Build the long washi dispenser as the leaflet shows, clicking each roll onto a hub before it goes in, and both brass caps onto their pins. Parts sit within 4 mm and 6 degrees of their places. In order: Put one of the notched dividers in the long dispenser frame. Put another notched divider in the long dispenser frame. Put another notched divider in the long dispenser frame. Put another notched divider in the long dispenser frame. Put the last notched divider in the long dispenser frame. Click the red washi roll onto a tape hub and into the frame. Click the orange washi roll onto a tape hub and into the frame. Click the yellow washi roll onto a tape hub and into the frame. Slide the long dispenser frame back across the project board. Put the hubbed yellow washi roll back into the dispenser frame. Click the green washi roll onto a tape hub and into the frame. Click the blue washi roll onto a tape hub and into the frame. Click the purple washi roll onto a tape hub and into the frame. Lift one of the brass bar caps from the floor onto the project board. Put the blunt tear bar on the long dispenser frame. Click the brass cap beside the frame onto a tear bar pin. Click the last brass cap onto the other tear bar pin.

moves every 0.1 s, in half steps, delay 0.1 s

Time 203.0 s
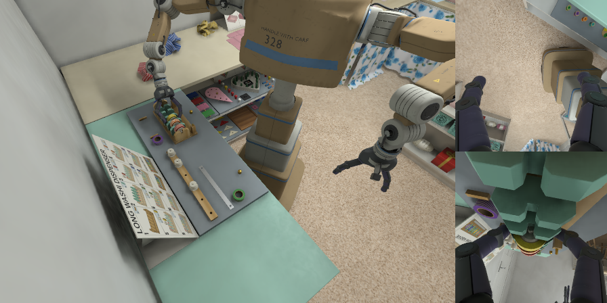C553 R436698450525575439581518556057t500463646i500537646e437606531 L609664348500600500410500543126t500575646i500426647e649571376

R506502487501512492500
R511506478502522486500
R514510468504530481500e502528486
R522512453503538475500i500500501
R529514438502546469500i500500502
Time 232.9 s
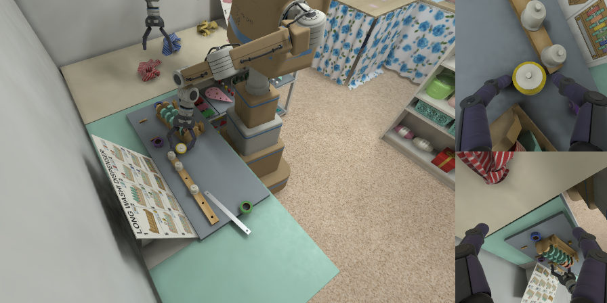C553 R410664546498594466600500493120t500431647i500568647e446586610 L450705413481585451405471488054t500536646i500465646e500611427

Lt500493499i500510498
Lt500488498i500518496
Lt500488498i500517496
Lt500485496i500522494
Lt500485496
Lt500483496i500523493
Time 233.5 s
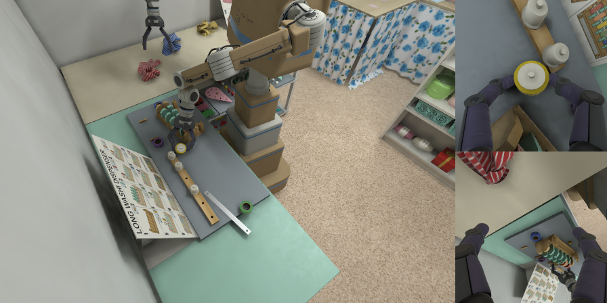C553 R410664546498594466600500493120t500431647i500568647e446586610 L450706413480585451405471488042t500531645i500472646e500611427

Li500523493
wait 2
L504480498
L504460500
L502438502504498503500
L503426508513496506500
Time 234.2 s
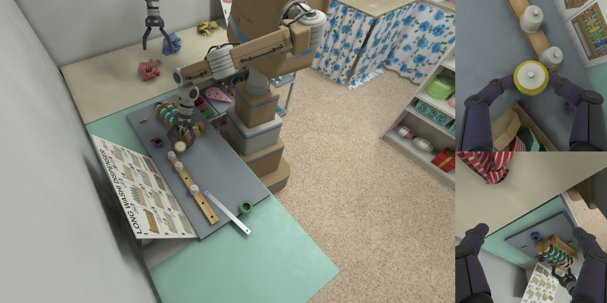C553 R410664546498594466600500493120t500431647i500568647e446586610 L450701413480585451405471488042t500530646i500471646e499609425

L502420520530492516500
L500422536545488525500e538452401
L496436551558484529500
L493454559564484527500
L492468565569484524500
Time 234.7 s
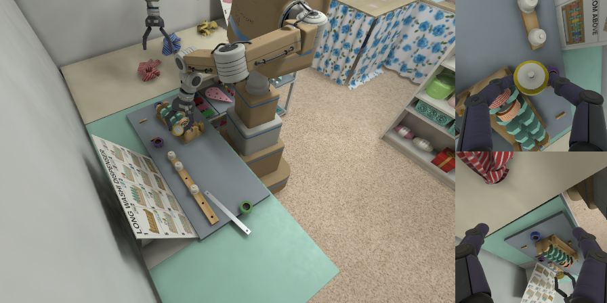C553 R410664546498594466600500494120t500431647i500568647e446586610 L449683423466592481414461467042t500530646i500471646e506596405

L492478567571484522500
L494486565572484515500
L494494563572484511500
L495508555569486508500
L495522543561490507500
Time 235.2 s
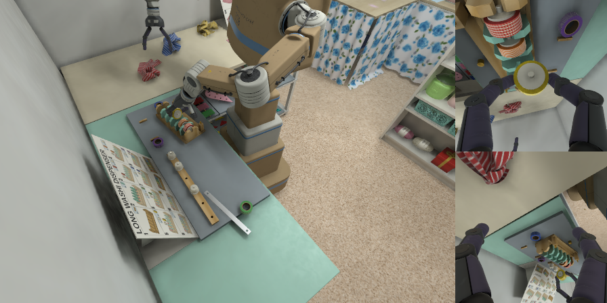C553 R410664546498594466600500493120t500431647i500568647e446586610 L446679442453583531426482435042t500530646i500471646e521605389

L499534526543494505500
L501540512527498503500
L502526504
hold
hold
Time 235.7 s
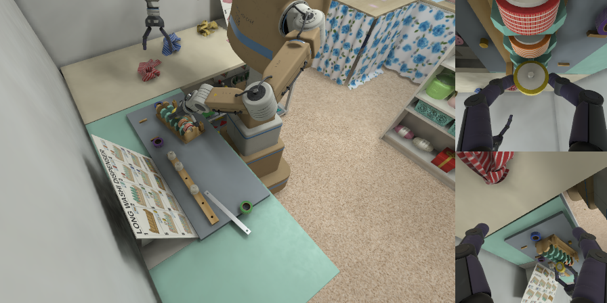C553 R410664546498594466600500493120t500431647i500568647e446586610 L445687447450571550428500430042t500530646i500471646e527618388

hold
L502502500502498502500
L500508502
L500510502
L502512500
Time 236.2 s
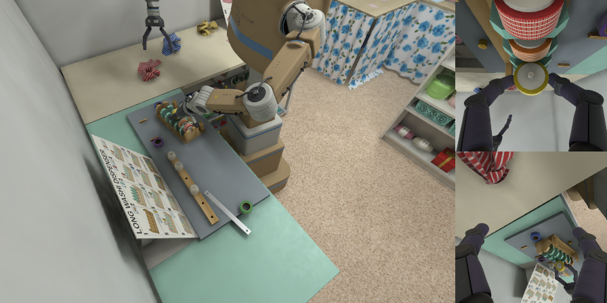C553 R410664546498594466600500493120t500431647i500568647e446586610 L445688448449570551429500430042t500530646i500471646e528619389

L504512500
L504512500
L504514498
L504516498
L504518500
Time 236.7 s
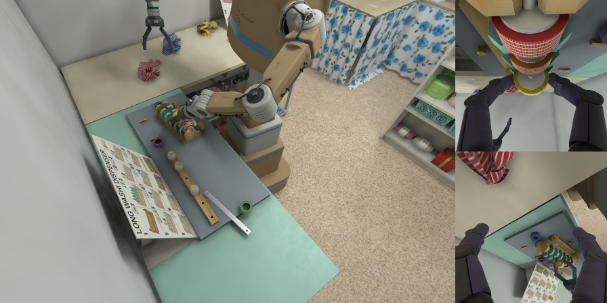C553 R410664546498594466600500493120t500431647i500568647e446586610 L445693448450570551429500430042t500530646i500471646e528622390

L504518500
L504516500
L504510500
L504504500
hold
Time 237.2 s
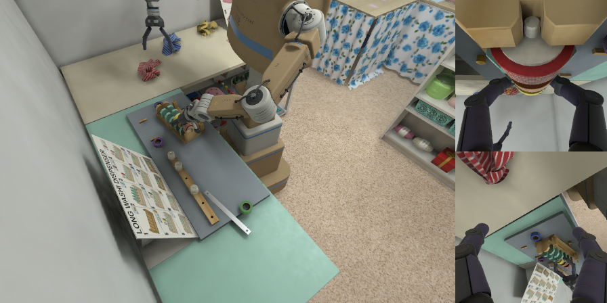C553 R410664546498594466600500493120t500431647i500568647e446586610 L445696448449570551429500430042t500530646i500471646e528624391

hold
L502500498t500491498i500512497
Lt500499500i500501500
Lt500502500i500498500
L504500500t500504500i500497500
Lt500506500i500495500
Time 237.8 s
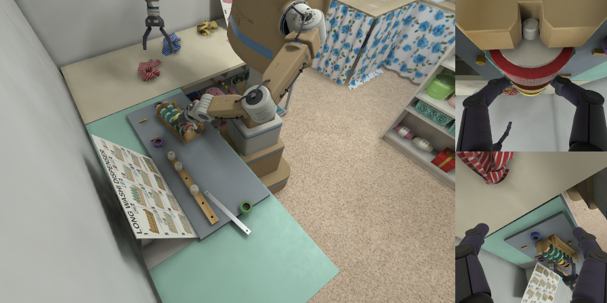C553 R410664546498594466600500493120t500431647i500568647e446586610 L445697447449570551429500430046t500532646i500469646e528624392

Lt500506500i500495500
Lt500503500
hold
hold
hold
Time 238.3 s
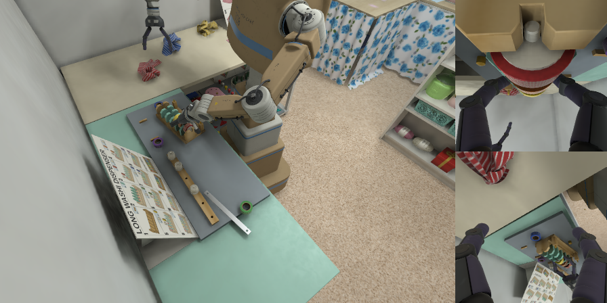C553 R410664546498594466600500493120t500431647i500568647e446586610 L445697448449570551429500430056t500537646i500464646e528624392

hold
hold
hold
hold
L502480500e496488497
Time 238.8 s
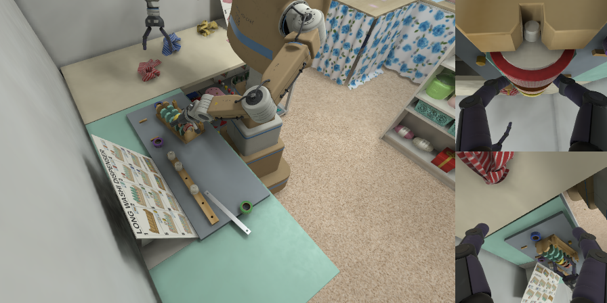C553 R410664546498594466600500493120t500431647i500568647e446586610 L445697448449570551429500430057t500537646i500464646e528624392

L502462500e495476491
L504452498
L504446498
L511434489
L521424473500502498500
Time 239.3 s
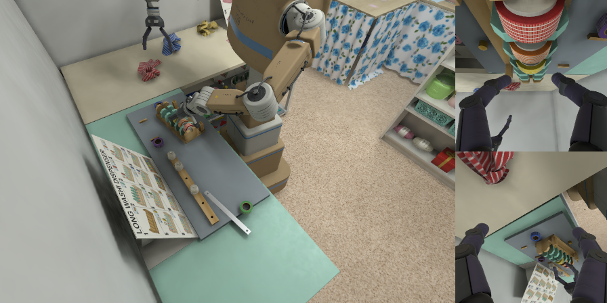C553 R410664546498594466600500493120t500431647i500568647e446586610 L445686447449570550429500429057t500537646i500464646e528619388

L540428447498504498500
L555436423498506498500
L566450409498508496500
L571460403498508496500
L571470403500508496500
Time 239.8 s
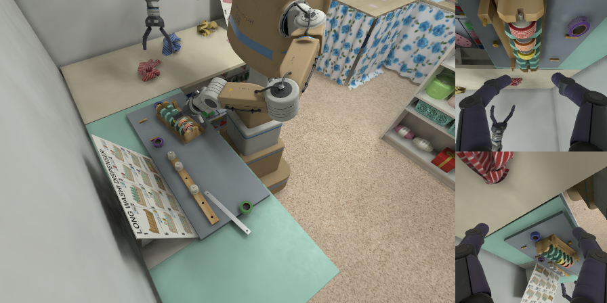C553 R410664546498594466600500494120t500431647i500568647e446586610 L457670430452572550427499432057t500537646i500464646e540607377

L574474398500506496500
L574476398498506496500e564462480
L573480401498508496500
L572484399498508496500
L573486401498506496500
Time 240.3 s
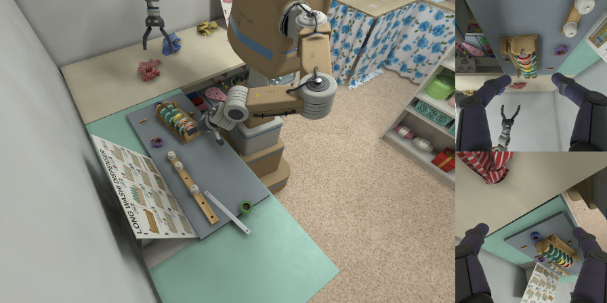C553 R410664546498594466600500493120t500431647i500568647e446586610 L476665403457574551423499436057t500537646i500464646e559598371

L569490407498506496500
L562492416498506498500
L545500438498506498500
L529506460
L516506482498502498500
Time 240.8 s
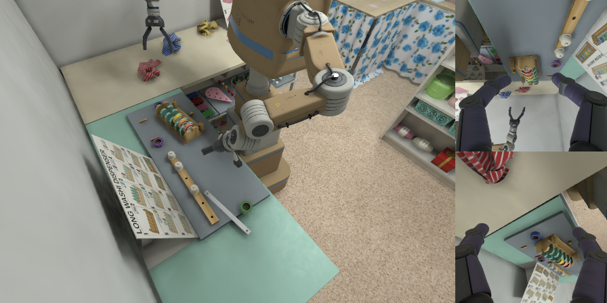C553 R410664546498594466600500493120t500431647i500568647e446586610 L490664382461576552420499440057t500537646i500464646e567594370

hold
hold
L502498502
hold
hold
hold
L500498502
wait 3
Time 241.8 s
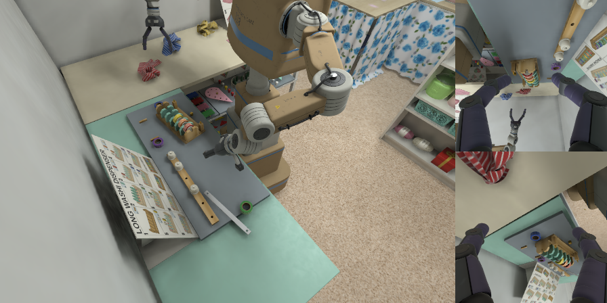C553 R410664546498594466600500493120t500431647i500568647e446586610 L491665380461577552420500440057t500537646i500464646e567594370

B500501504
B498506518
B496513536
B495517550
B495519556
